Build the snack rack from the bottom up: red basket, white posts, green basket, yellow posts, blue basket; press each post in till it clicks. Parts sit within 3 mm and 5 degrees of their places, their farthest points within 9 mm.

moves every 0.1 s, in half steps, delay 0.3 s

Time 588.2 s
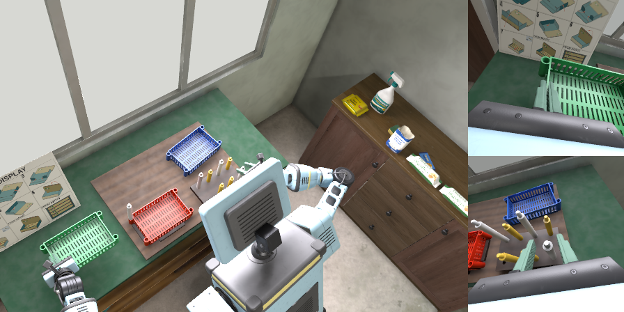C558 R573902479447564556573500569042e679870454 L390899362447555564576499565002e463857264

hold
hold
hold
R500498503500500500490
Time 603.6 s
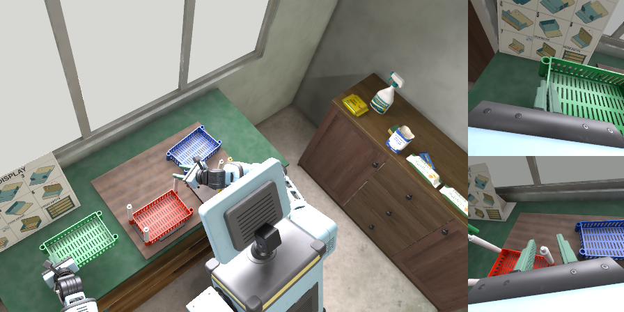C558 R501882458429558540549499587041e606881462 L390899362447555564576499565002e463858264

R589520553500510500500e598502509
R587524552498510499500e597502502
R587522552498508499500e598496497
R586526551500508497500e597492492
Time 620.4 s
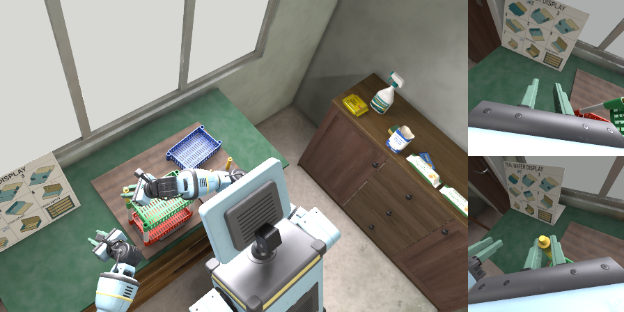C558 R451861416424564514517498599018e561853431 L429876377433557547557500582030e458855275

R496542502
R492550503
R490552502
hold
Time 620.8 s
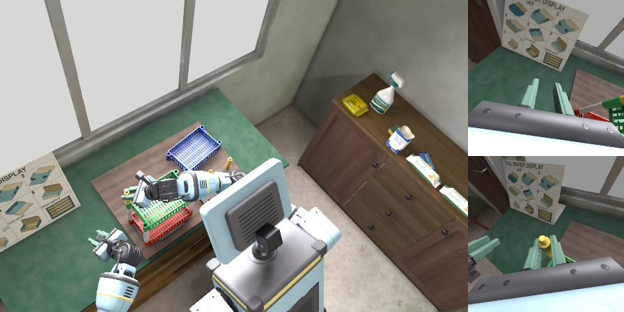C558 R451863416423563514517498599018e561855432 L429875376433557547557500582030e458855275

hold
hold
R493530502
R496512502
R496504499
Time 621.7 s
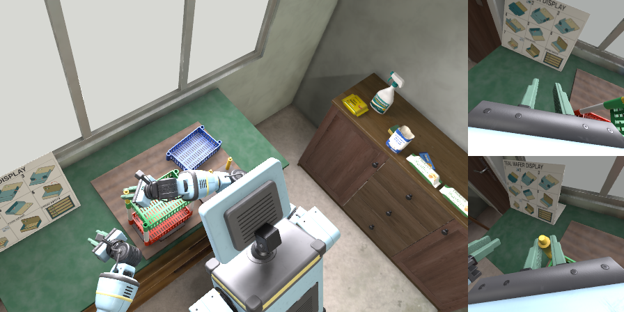C558 R451863416424563514517499599017e561855432 L428876377433557547557500582030e458855275

hold
hold
R500484500
R500466500
R502442501
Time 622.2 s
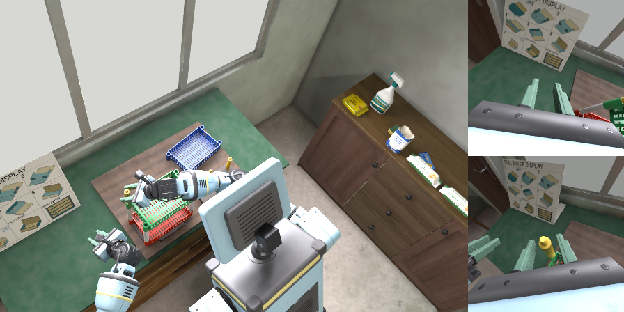C558 R451863416424564514517499599041e561855432 L429876377433557547557500582030e458855275

R507428504500502500500
R532436515500504500500
R562456530500508500500
R581490544500510500500
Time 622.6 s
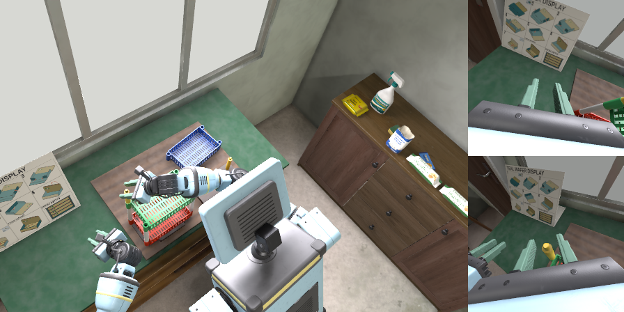C558 R452851416424564514518499598041e561848430 L428876377433557547557500582030e458855275

R590522546498512499500
R591542545498512499500
R590546543500512500500
R590546543501512498500
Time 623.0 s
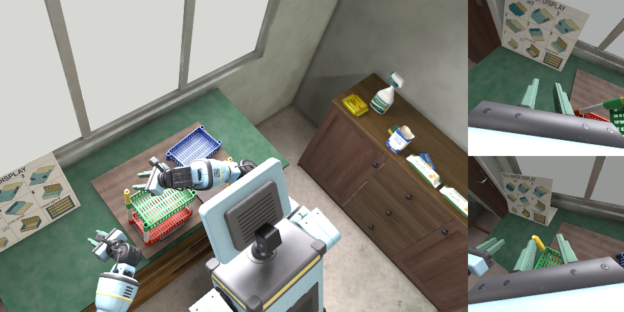C558 R465847423425563519523499597041e567847439 L429876377433557547557500582030e458855275

R591546545500512497500
R591548545498512499500
R590548546498512499500
R588546545498512499500
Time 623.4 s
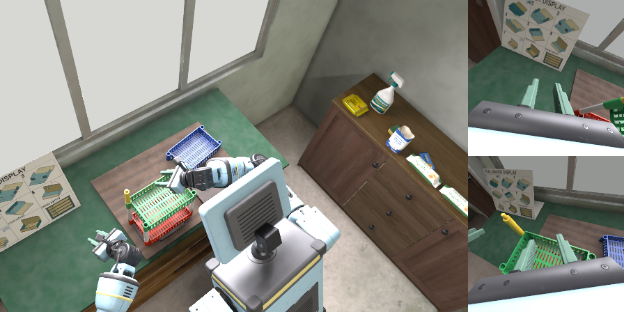C558 R485856433427563526532499595041e581856454 L429876377433557547557500582030e458855275

R590548543498512499500
R590548543501512498500
R588548542501512498500
R588550542498512499500
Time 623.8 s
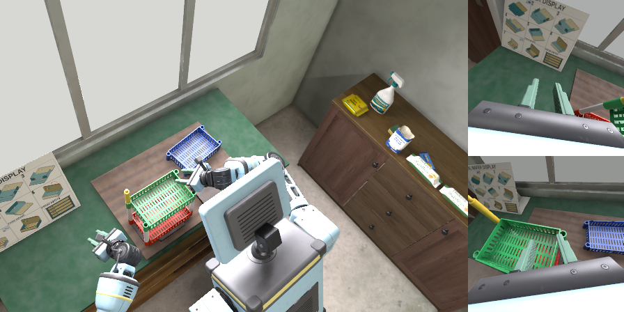C558 R505866442430564532541500591041e598865463 L429876377433557547557500582030e458855275

R587552543498512499500
R585550542500512500500e605516504
R584550541500512500500
R587552541498510499500
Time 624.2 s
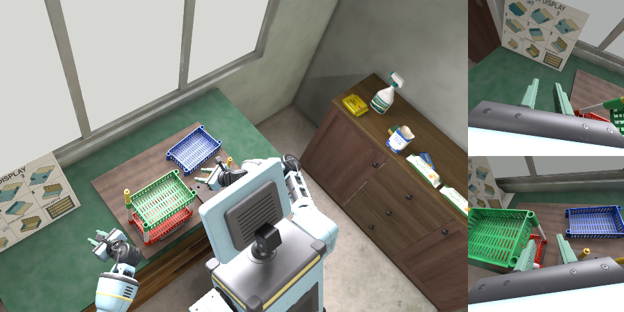C558 R525876452433564538549500587041e619872467 L429876377433557547557500582030e458855275

R587552541498510499500
R585552542501512498500
R579552540500512500500
R562556530500508500500
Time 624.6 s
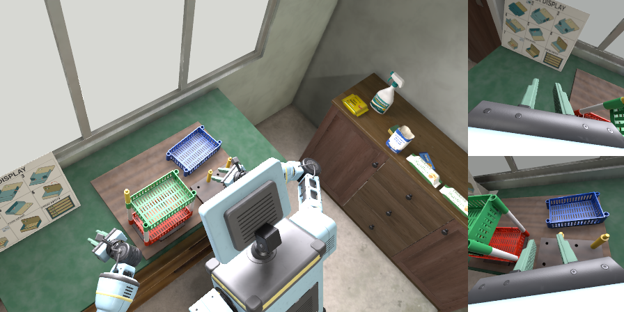C558 R547889462437564544557500582041e650876465 L429876377433557547557500582030e458855275

R540560518500504500500e555490476
R519564509
R506564502
R500552500
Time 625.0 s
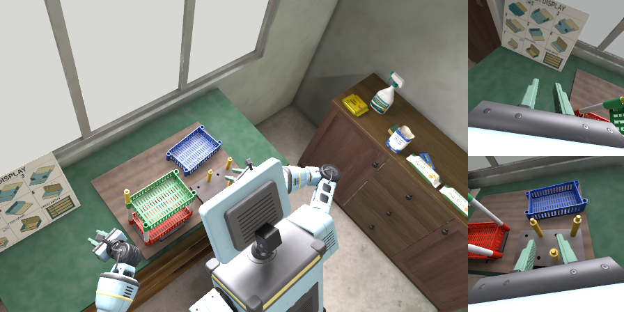C558 R560900468440564548562500579041e666875460 L429876377433557547557500582030e458855275

R500536500
R500520500500502500500
R500510500
hold
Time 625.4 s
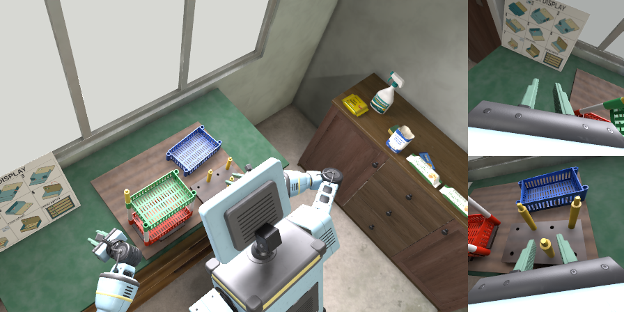C558 R561913469440564548562500578041e670877457 L429876377433557547557500582030e458855275

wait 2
R500498500500500500460
R500500500500500500460
R500500500500500500460
hold
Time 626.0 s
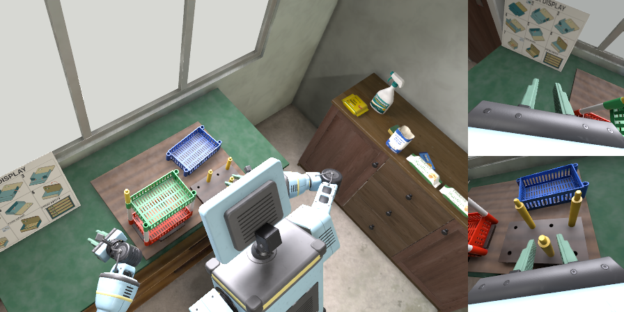C558 R561914469440564548563500578041e670878457 L429876377433557547557500582030e458855275

hold
hold
hold
hold
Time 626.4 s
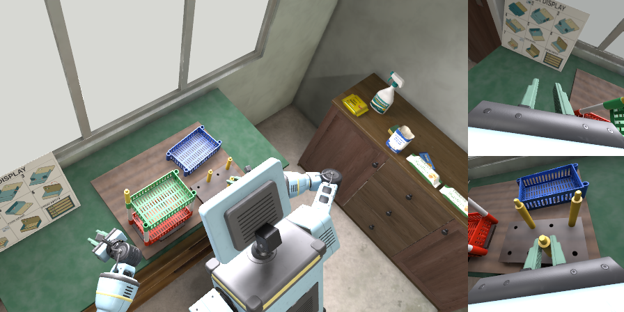C558 R561914469440564548563500578017e670878457 L429876377433557547557500582030e458855275

R500484500
R498466499
R494444495500498500500
R488426490e480478517
R468420475500494500500e455486524
R452422461501490498500e428498531
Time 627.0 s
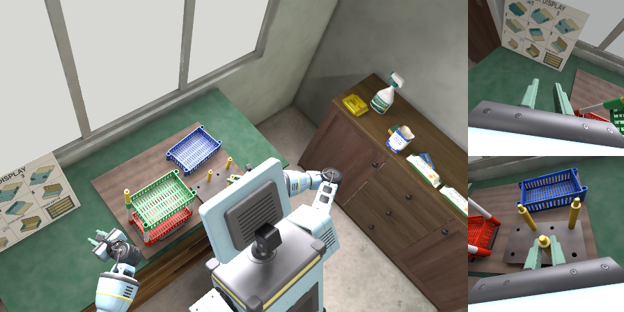C558 R561907469440564548562500578017e669876458 L429876377433557547557500582030e458855275

R443422453501488498500e413502533
R443424450500488500500e406496529
R443424450500488500500e401484526
R441424452500488500500e399474521
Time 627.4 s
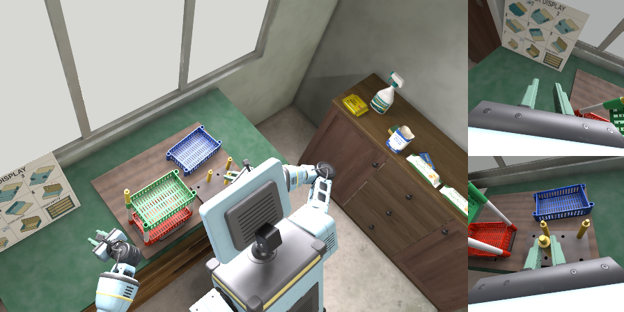C558 R551889461437564544557499582017e655874464 L429876377433557547557500582030e458855275

R440424450500488500500
R440426450500488500500
R440426450500488500500
R440430448499488502500
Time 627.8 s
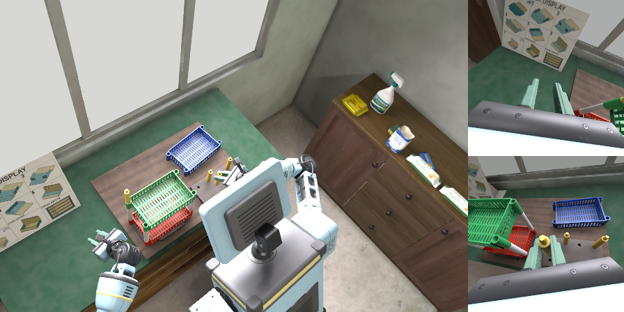C558 R538872450434564538549499587017e632869469 L429876377433557547557500582030e458855275

R435438444499488502500
R429452438500486500500
R422470435502484501500
R419484432502484501500
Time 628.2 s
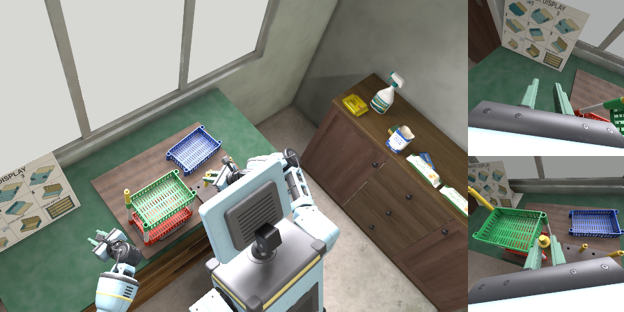C558 R526858440431564533542500591017e616862468 L429876377433557547557500582030e458855275

R420496431500484500500
R418502429499482502500
R417504428500482503500
R418502429500484503500e436486455
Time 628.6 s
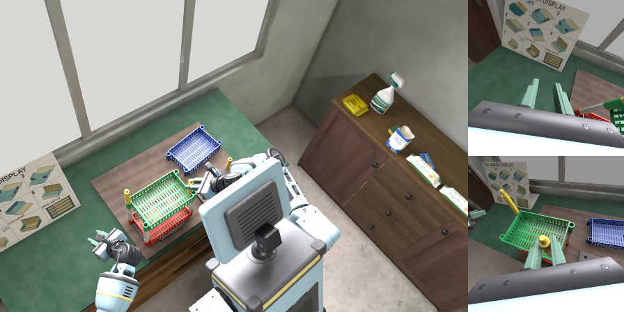C558 R509853425428564525531499595017e596856462 L429876377433557547557500582030e458855275

R418502429500484500500
R418504429500482500500
R420502431500482503500
R427502437500484503500
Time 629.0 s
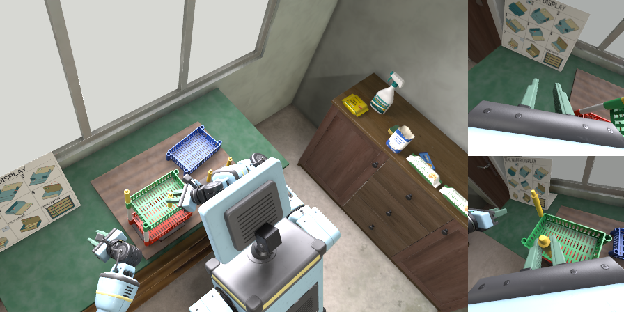C558 R491853409425564515519499598017e580854453 L429876377433557547557500582030e458855275

R447502454499490502500
R468502472499494502500
R485500487
R494500498500498500500
